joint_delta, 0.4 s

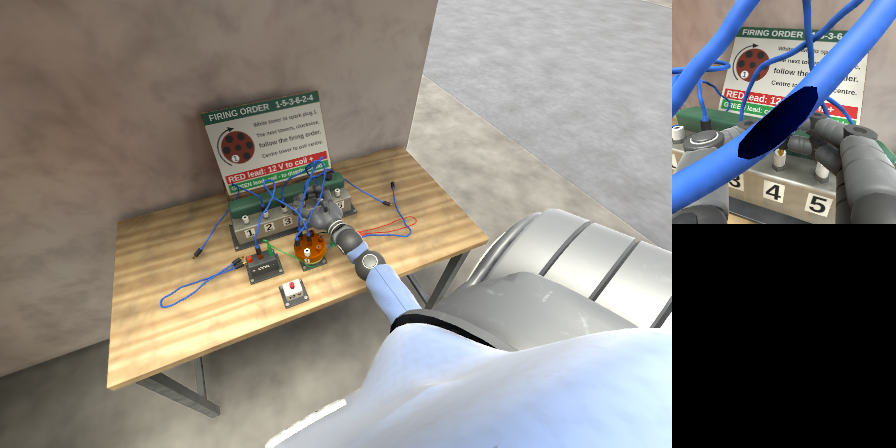R joints -12 11 12 108 -6 -7 101, 770 -432 172, 100 -5 -1, -5 -100 4, 5, tips 0 -15 159, 15 9 160, -15 15 160. Torso joints 938. Base. Head -38 50. Camera 114 -54 899, 51 -40 -77, -62 -78 0

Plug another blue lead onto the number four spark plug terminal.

R521503496478495501500495t500517489i500486491m500485492
